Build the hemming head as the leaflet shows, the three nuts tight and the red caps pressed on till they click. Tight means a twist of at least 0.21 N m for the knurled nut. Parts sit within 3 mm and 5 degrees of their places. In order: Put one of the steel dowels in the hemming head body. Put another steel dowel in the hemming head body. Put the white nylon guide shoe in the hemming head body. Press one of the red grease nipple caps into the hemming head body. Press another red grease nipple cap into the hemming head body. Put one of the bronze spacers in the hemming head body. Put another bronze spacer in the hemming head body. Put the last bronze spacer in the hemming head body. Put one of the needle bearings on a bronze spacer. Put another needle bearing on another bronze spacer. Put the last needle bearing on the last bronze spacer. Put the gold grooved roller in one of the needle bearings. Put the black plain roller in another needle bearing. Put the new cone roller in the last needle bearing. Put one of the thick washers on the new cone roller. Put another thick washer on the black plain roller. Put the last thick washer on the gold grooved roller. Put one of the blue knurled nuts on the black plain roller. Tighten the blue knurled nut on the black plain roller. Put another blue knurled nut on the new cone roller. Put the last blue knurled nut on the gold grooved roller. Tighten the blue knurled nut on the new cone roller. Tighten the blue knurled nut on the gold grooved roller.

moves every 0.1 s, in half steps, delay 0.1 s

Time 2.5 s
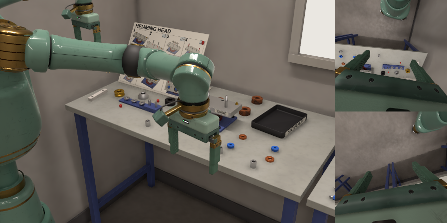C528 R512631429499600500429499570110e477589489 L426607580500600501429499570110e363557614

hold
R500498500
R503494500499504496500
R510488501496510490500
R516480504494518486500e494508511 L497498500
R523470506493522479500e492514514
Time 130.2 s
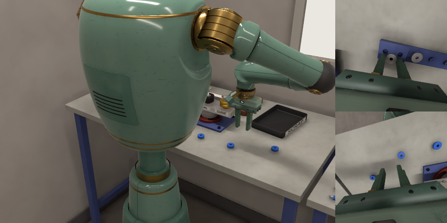C528 R566678549499600500420499560031e605605490 L481697642500600500421500561029e420606629

L503494497
L511472491
L525446486
L542430474
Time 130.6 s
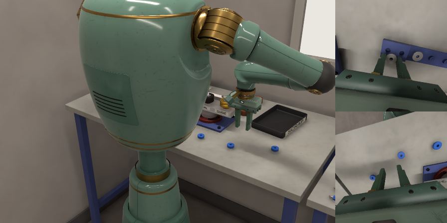C528 R566678549499600500420499560031e605605490 L484691640500600500421500561029e420604630

L556422466
L562420463
L565418463
L565420463
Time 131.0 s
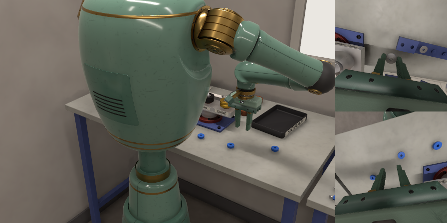C528 R566678549499600500420499560031e605605490 L497674633500600501421500561029e427599634

L565422460
L569428459
L575438456
L583466450
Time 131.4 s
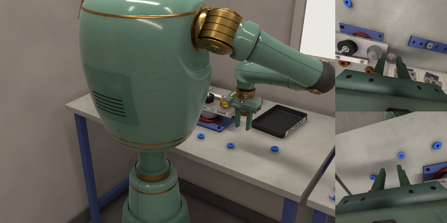C528 R566678549499600500420499560031e605605490 L512659624500600500421500561029e442594637

L590494446
L593512446
L590520449
L575526456
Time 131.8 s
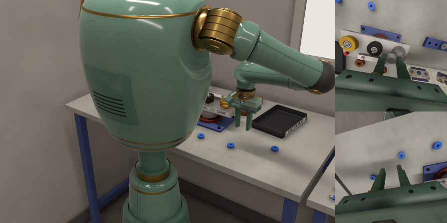C528 R566678549499600500420499560031e605605490 L532660613499600500421499561029e464596632

L554528466
L528518483
hold
hold
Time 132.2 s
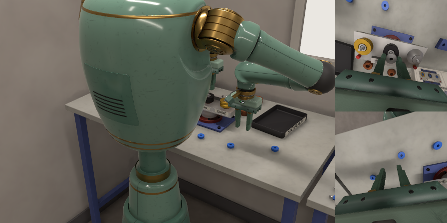C528 R566678549499600500420499560031e605605490 L540664609500600500421499561029e471598628

hold
hold
hold
L500506500
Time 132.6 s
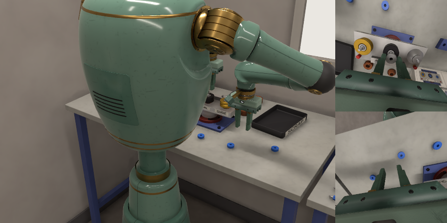C528 R566678549499600500420499560031e605605490 L540664609500600500421500561029e471599628

L500512500
L501512499
L500508500500502500500
L499508499500516500500
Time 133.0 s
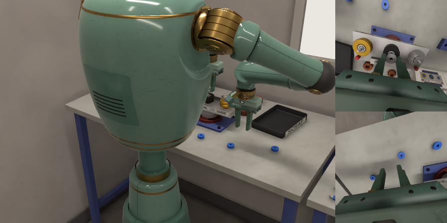C528 R566678549499600500420499561031e605605490 L540666609500600500421500562029e471600627

L499508499500528500500
L499504499500520500500
L500500500
hold
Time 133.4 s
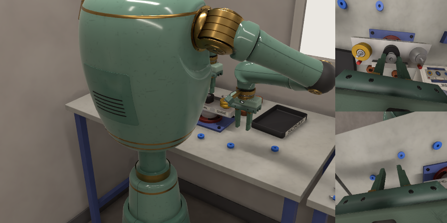C528 R566678549499600500420499560031e605605490 L540668609500600500430500572029e471601627

hold
L500512500
L500522500
L499520499
L499512499501502499514
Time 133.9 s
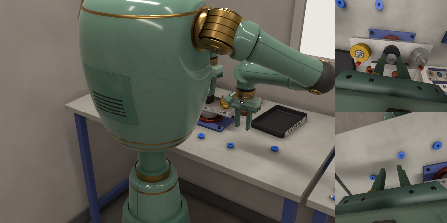C528 R566678549499600500420499560031e605605490 L540671609500600500430500571029e471603626

L500504500501502499511
L500502500500500500500
hold
L497494500
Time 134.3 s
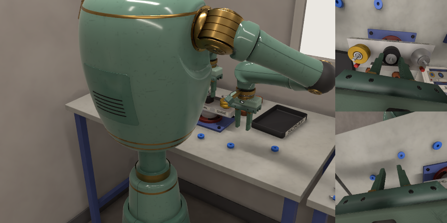C528 R566678549499600500420499560031e605605490 L540672609500600501431499572040e471603626

L489470506500504500500
L475446514500512500500
L446444528500524500500
L421456543500534500506
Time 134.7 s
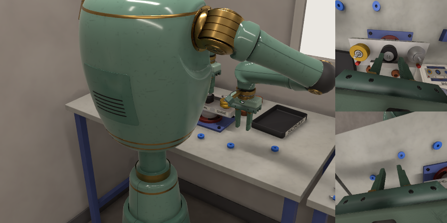C528 R566678549499600500420499560031e605605490 L536664611500600501435499576040e465598631

L407474551500542500500
L403492555500544503500
L403516553500542503500
L407532551500542500500
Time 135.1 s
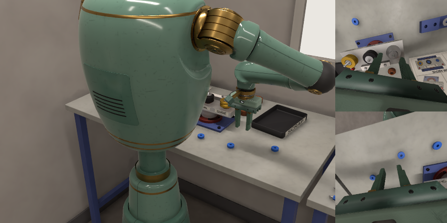C528 R566678549499600500420499560031e605605490 L516660622500600501461499592046e443596636

L411546550500540500500
L412554548501538501500
L414558547501538501500
L417558547501538501500
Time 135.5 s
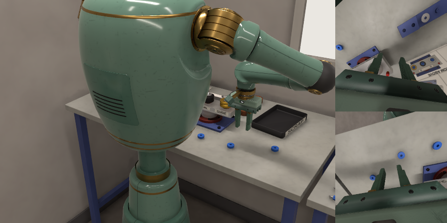C528 R566678549499600500420499560031e605605490 L497671632500600501490499600046e425599634

L415558545501538501500
L415558545500536500500
L417558547500536500500
L420556544500536500500
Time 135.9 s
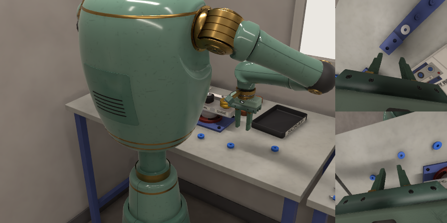C528 R566678549499600500420499560031e605605490 L478684642500600500518500598046e412600629

L434552536500532500500
L452546526501524499500
L472528514503512500500
hold
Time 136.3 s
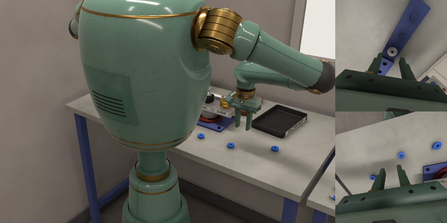C528 R566678549499600500420499560031e605605490 L465695649500600500538500592046e408601627

hold
hold
L500512500
L500526500
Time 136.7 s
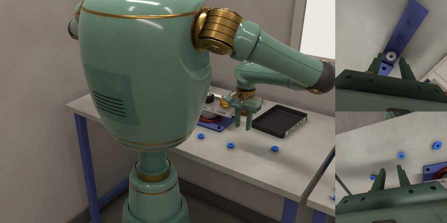C528 R566678549499600500420499560031e605605490 L465695649500600501538499592046e408601627

L500522500
L501510499
hold
hold
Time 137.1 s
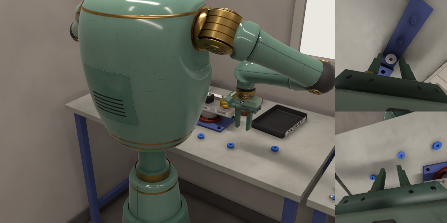C528 R566678549499600500420499560031e605605490 L465699649500600501538499592046e409603627

L500500500500500500460
L500500500500500500460
L500500500500500500469
hold
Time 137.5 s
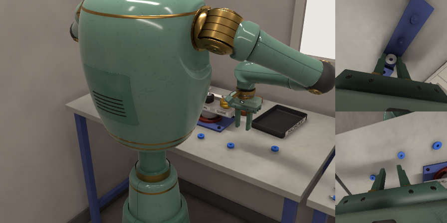C528 R566678549499600500420499560031e605605490 L465699649500600501538499592028e410603627

L501494499
L516474490
L531452480
L552440467
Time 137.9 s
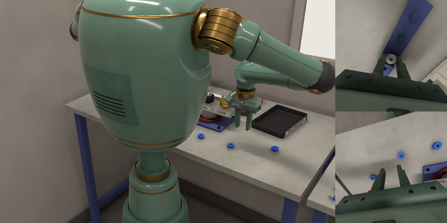C528 R566678549499600500420499560031e605605490 L468694647500600501538499592028e409601627

L569438459
L576438455
L578438453
L578438453
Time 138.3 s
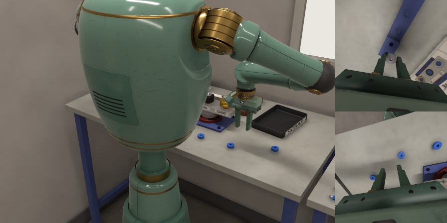C528 R566678549499600500420499561031e605605490 L484680638500600502538499592028e417600631

L576440452
L576440452
L578438453
L578438453
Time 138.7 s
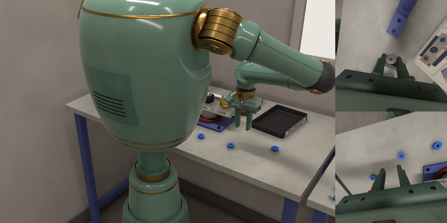C528 R566678549499600500420499560031e605605490 L501667628500600502538499592028e431599634

L578442453
L582458449
L588474446
L592490445
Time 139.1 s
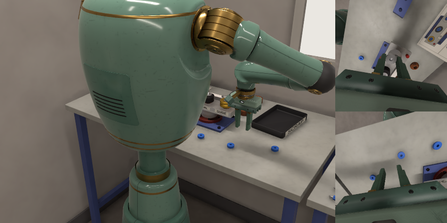C528 R566678549499600500420499560031e605605490 L520658618499600501538499592028e450596635

L592502445499500499500
L590510443
L590514443
L592516445
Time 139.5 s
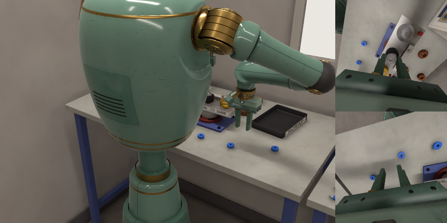C528 R566678549499600500420499560031e605605490 L540660606499600501538500592028e472598628

L589518445
L575522453
L556524466
L528516483
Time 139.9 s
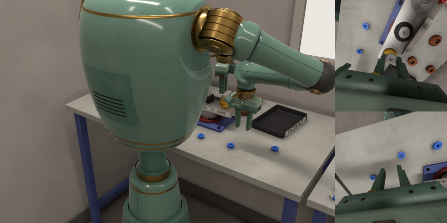C528 R566678549499600500420499560031e605605490 L557664596499600501538499592028e488600616

L507506496
hold
hold
hold
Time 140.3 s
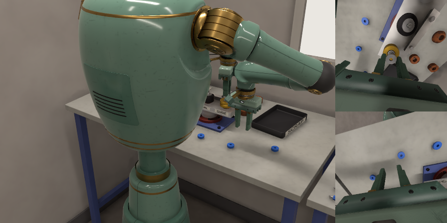C528 R566678549499600500420499560031e605605490 L558665596500600501538499592028e489601615

hold
L499504501
L499508501
L499510501
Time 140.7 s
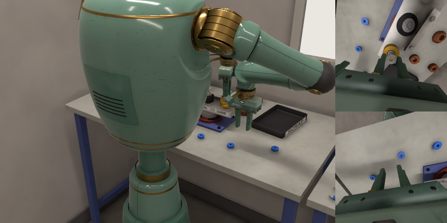C528 R566678549499600500420499560031e605605490 L558666596500600501538499592028e489601615

L499508499500502500500
L499508499500516500500
L500508500500528500500
L500504500500522500500
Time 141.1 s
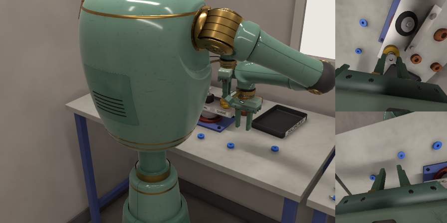C528 R566678549499600500420499560031e605605490 L558668596500600501548499588028e488603614

hold
hold
R493512504500482500512 L499510499
R486526509500464500500 L499522499
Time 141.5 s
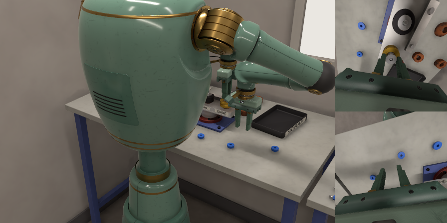C528 R566679549499600500419499559031e605605490 L558668596500600501551499586028e488603614

R479538513500450500500 L500520500
R476544516500440500500 L500512500500500500515
R475546514500436500500 L500506500500500500512
R475546514500438500500
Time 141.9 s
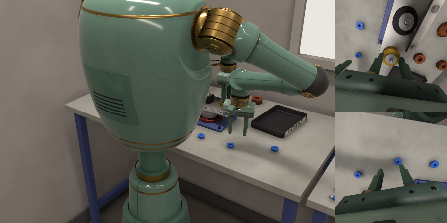C528 R560689552499600500401499517043e602611496 L558672596500600501551499586041e489605612

R479544513501448499500
R487538510501460499500
R493520504501478501500
R497506500 L497498500
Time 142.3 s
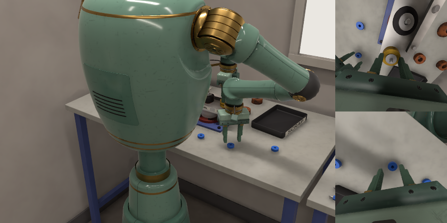C528 R557696554499600500401499487043e598615500 L558672596500600501551500586040e489605612

R500500500 L492474503
L480448506
L451442510
L421452517
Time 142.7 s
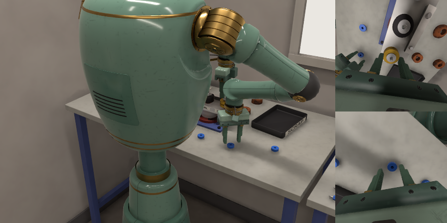C528 R557697554499600500401499487043e598615500 L552663597500600501551499586040e484601619

L404466523
L398480523
L400500521
L401518520
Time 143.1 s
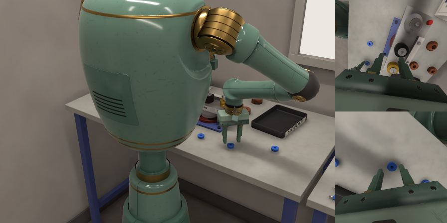C528 R557697554499600500401499487043e598615500 L531659601501600501551499586040e466598631

L401532520
L400538521
L402540521
L404540520
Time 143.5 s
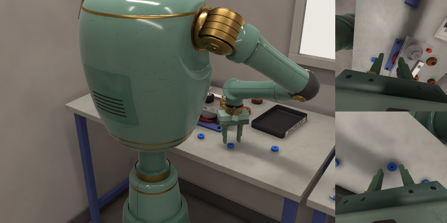C528 R557697554499600500401499487043e598615500 L510667605500600501551499586040e445601634

L404540520
L407538520
L424538517
L446536511
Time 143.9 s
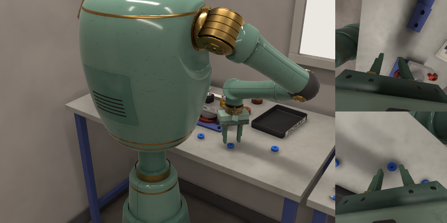C528 R557696554499600500401499487043e598615500 L491675609500600500551500586040e425603632

L472522506
hold
hold
hold
R497518497
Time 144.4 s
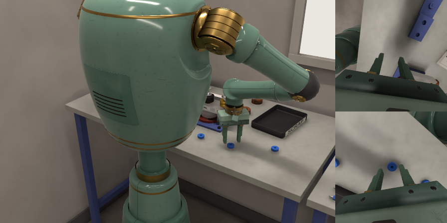C528 R557697554499600500401499487043e598615500 L487678610500600500551500586040e421603631

R494534497
R496528499
R499512499500498500460
R499504499500500500460
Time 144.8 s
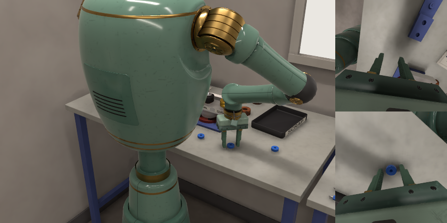C528 R556702554499600500401499487043e596618500 L487678610500600501551500586040e422603631

R499500499500500500471
hold
R500496503500498500500
R496474513500488500500
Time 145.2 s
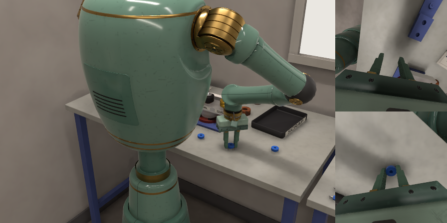C528 R556702554499600500401499486027e596618500 L487678610500600501551500586040e422603631

R492448528500474500500
R486432545500458500500
R483424559500444500500
R479420567500438500500
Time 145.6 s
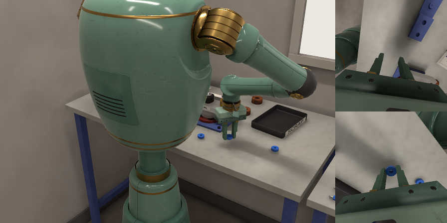C528 R554690561499600500407499463027e598612509 L487678610500600501551500586040e422603631

R480420568500436500500
R480420568500436500500
R480422568500436500500
R479428569500434500500
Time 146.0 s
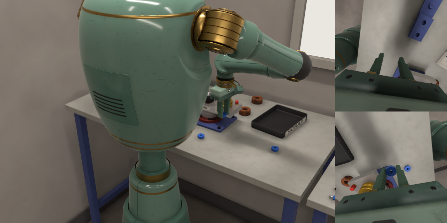C528 R549673576499600500436500423027e597603524 L487678610500600501551500586040e422603631

R479438572500432500500
R478456576500430500500
R478474576501428499500
R478488576503426500500
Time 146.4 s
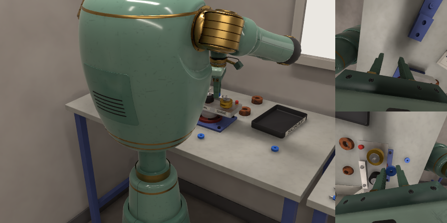C528 R544661592499600499483499401027e589598537 L487678610500600501551500586040e422603631

R479496575503428500500
R480510562501440499500
R487518547501454499500
R494514525503474500500 L499500499
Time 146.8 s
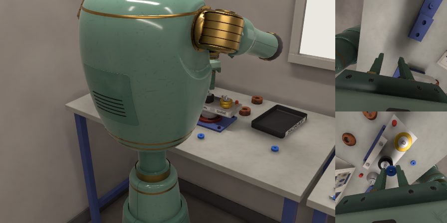C528 R539662606500600499532499405027e578600547 L487678610500600501551500586040e422603631

R499506507
hold
hold
R500500500500500500500
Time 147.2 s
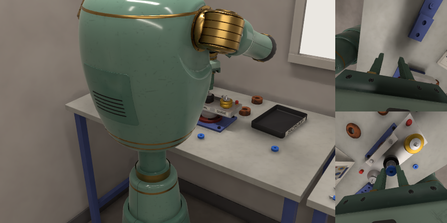C528 R539663608499600500538501408027e578601547 L487678610500600501551500586040e421603631

hold
hold
R500506500
R500510500
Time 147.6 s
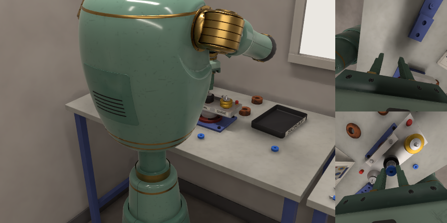C528 R539663609499600500539501408027e577601547 L487678610500600500551500586040e421603631

R500510500
R500508500500502500500
R501508499500516500500
R501506499500528500500
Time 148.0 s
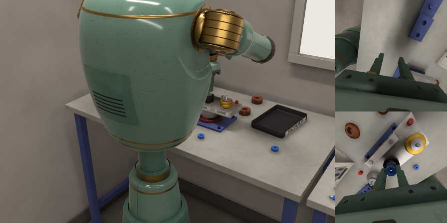C528 R539666609499600500537500407027e577602547 L487678610500600500551500586040e421603631

R499504499500522500500
hold
hold
hold
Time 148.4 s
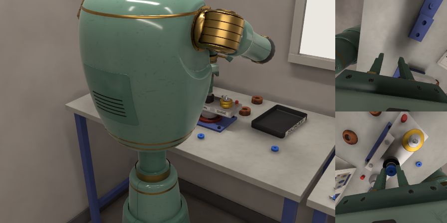C528 R539666609499600500525500403027e577602547 L487678610500600500551500586040e421603631

R500506500
R500512500500506500500
R500510500500544500500
R500502500501586499500
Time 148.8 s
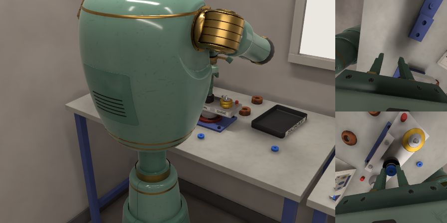C528 R539668609499600500511500401027e576603547 L487678610500600501551500586040e421603631

R500502500500606500500
R500502500501608501500
R500502500501608501500
R500502500500608500500
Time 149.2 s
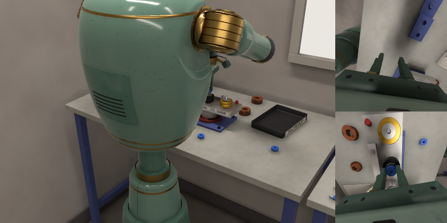C528 R539668609499600500437500422027e577602547 L487678610500600501551500586040e421603631

R500502500500608500500
R500502500500610500500
R501502501500610500500
R501502501500608500500
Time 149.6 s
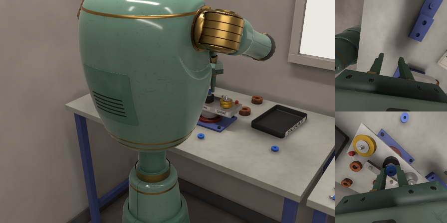C528 R539668608499600500400499492027e577600548 L487678610500600501551500586040e421603631

R501502501500608500500
R501502501501610501500
R501502501501608501500
R503502500500608500500
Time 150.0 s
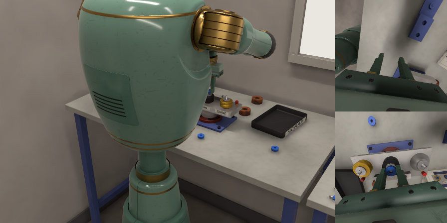C528 R539668608499600500426499567027e578598548 L487678610500600501551500586040e421603631

R503502500500610500500
R503502500500602500500
R503502500500564500500
hold
